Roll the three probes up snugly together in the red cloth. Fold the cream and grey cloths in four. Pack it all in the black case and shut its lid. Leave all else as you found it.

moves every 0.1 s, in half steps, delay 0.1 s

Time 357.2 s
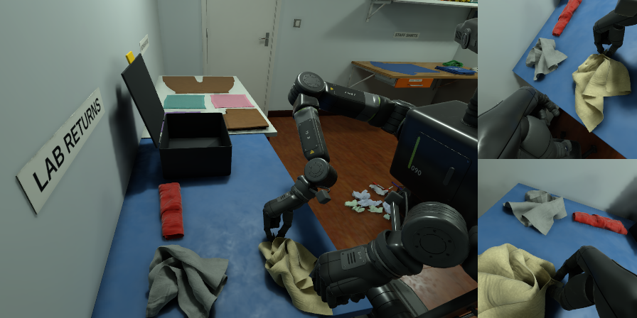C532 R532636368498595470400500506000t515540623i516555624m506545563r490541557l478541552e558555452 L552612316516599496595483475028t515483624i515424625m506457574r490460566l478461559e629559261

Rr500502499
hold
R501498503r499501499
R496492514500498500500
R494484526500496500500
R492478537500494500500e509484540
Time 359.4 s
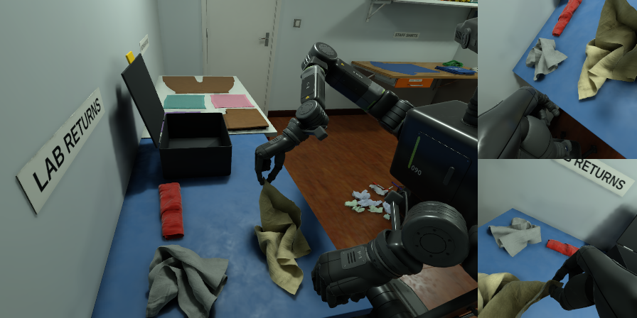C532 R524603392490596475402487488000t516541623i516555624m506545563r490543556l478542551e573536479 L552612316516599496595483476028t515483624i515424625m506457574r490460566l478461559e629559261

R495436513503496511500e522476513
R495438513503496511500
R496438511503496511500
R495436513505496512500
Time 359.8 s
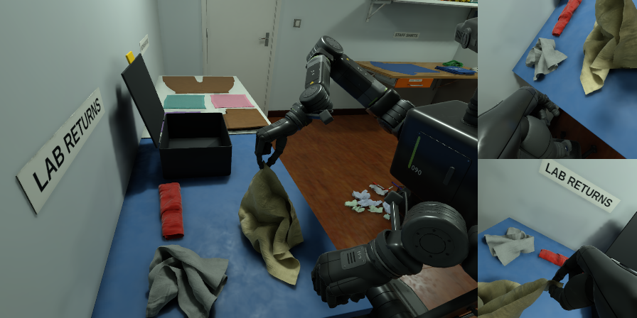C532 R522591394483596477403480485000t516541623i516555624m506545563r490543556l478542551e578531483 L552612316516599496595483476028t515483624i515424625m506457574r490460566l478461559e629559261

R497440512503496511500
R498460508503498507500
R501482503
hold
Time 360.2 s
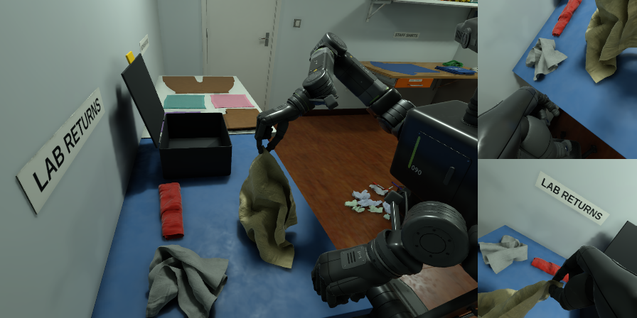C532 R521581397478595478405474483000t516541623i516555624m506545563r490543556l478542551e581529486 L552612316516599496595483476028t515483624i515424625m506457574r490460566l478461559e629559261

hold
hold
hold
hold
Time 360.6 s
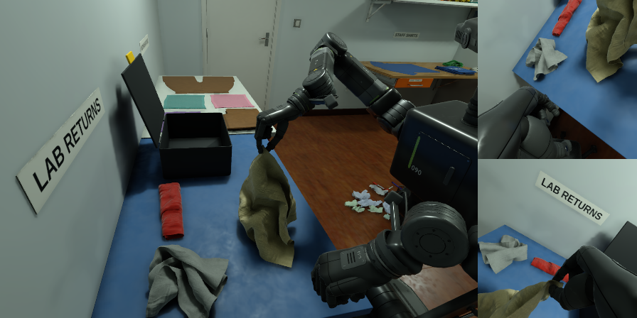C532 R521581396478595479405475483000t516541623i516555624m506545563r490543556l478542551e581529485 L552612316516599496595483476028t515483624i515424625m506457574r490460566l478461559e629559261

hold
hold
hold
hold
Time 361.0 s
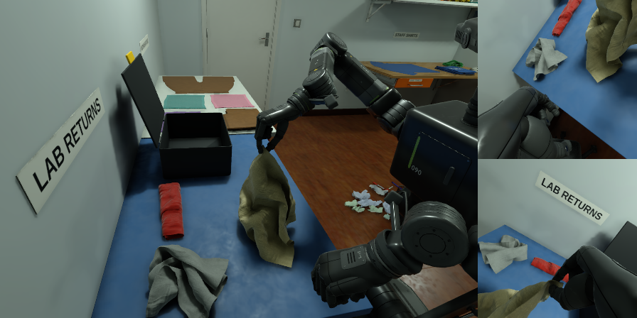C532 R521581396478595479405474483000t516541623i516555624m506545563r490543556l478542551e581529485 L552612316516599496595483475028t515483624i515424625m506457574r490460566l478461559e629559261

hold
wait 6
R503484495501498498500e504488493 L500494504511494502500
R502470492500498496500 L496492507521490503500
R503458488500500496500 L494490510528486503500
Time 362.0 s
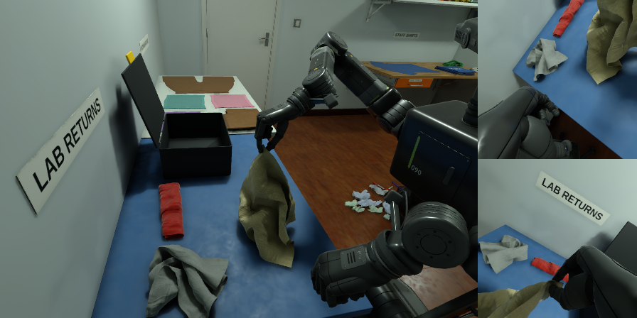C532 R521580396479595479405475482000t516541623i516555624m506545563r490543556l478542551e581528485 L552611317516599501596485477028t515483624i515424625m506457574r490460566l478461559e629559261

R503460488501502494500 L495490509528486503500
R501460487501500494500 L496490511530486504500
R502460489501500494500 L496490511529486506500
R502460489500500496500 L496492511530486504500
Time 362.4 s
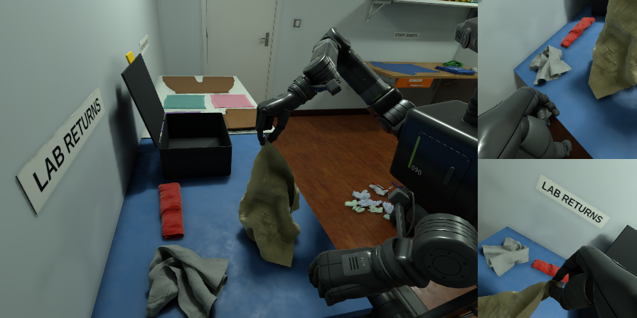C532 R521572394483596479404479482000t516541623i516555624m506545563r490543556l478542551e582525483 L550610320513597521598491484028t515483624i515423625m506457574r490460566l478461559e632562259

R502460489501500494500 L496490511528484503500
R502460489501500494500e502484480 L496492511528484503500
R503460488501500494500e503484479 L496490511527486505500
R503460488500500496500e502486480 L496492511529486506500e515508495
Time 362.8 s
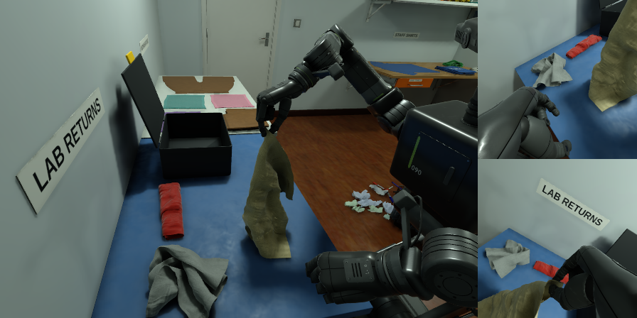C532 R521565392487597480403484482000t516541623i516555624m506545563r490543556l478542551e583522480 L548608323507591540600495493028t515483624i515423625m506457574r490460566l478461559e636565258

R502462489501500494500 L496492511529486506500
R502460489 L495490513529486506500
R503462488501500494500 L496492514528486503500
R502462489501500494500 L497492512528486503500
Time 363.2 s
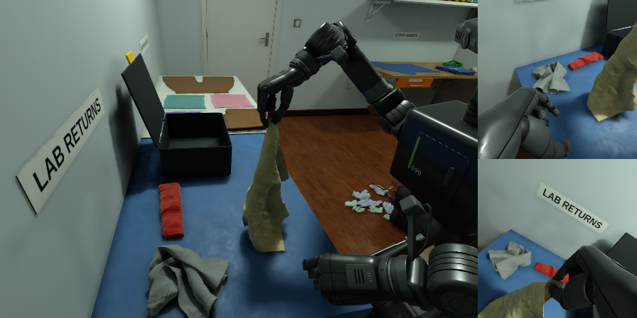C532 R521558390491598481403487482000t516541623i516555624m506545563r490543556l478542551e583520476 L547606326500582558600500501028t515483624i515423625m506457574r490460566l478461559e639567257

R502462489501500494500 L496494514528486503500
R502460489500500496500 L496494514530486504500
R502460489501500494500 L496492514529486506500
R504460489501500494500 L497492512529486506500
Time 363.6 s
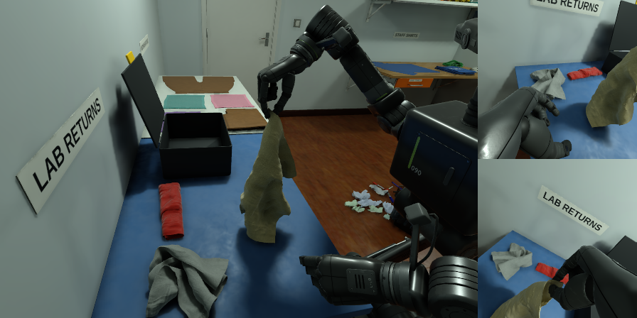C532 R521550388495598481402491482000t516541623i516555624m506545563r490543556l478542551e583518473 L545604329492569572599500511028t515483624i515423625m506457574r490460566l478461559e641569256

R503464490501500494500e501488475 L497492512526486504500
R502474492 L498496508518490501500
hold
hold
